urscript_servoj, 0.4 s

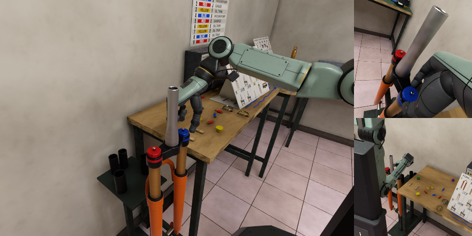R joints 7 -5 105 32 -80 -45, 486 74 305, -8 10 -99, 76 65 0, 23, tips 19 27 149, 20 86 150, 8 52 89, -14 48 79. Torso joints 819. Base. Camera 300 551 622, 35 -80 -48, -91 -42 3
servoj([0.1260, -0.0804, 1.8331, 0.5549, -1.3901, -0.7922])
rq_move(204)
set_thumb([0.019, 0.027, 0.149])
set_index([0.020, 0.086, 0.150])
set_middle([0.008, 0.052, 0.089])
set_ring([-0.014, 0.048, 0.079])
set_torso([0.819])
set_base([0.000, 0.000, 0.0000])

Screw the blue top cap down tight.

servoj([0.1362, -0.0453, 1.7971, 0.5859, -1.4532, -0.8746])
set_index([0.019, 0.086, 0.150])
set_ring([-0.014, 0.049, 0.079])
